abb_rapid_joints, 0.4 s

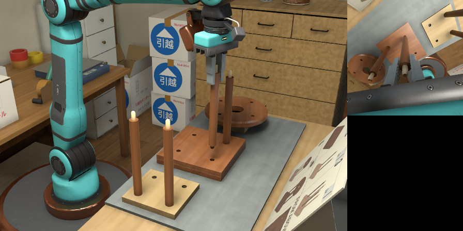R joints -2 3 82 0 95 -168, 677 24 285, 0 0 -100, -17 -99 0, 21. Camera 1195 -793 659, -56 70 -45, 78 62 -1
MoveAbsJ [-2.3,2.6,82.2,-0.1,95.2,-167.9], vmax, fine, tool0;
g_MoveTo 20.9;

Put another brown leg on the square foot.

MoveAbsJ [-2.3,2.3,84.7,-0.1,93.0,-167.8], vmax, fine, tool0;
g_MoveTo 0.3;
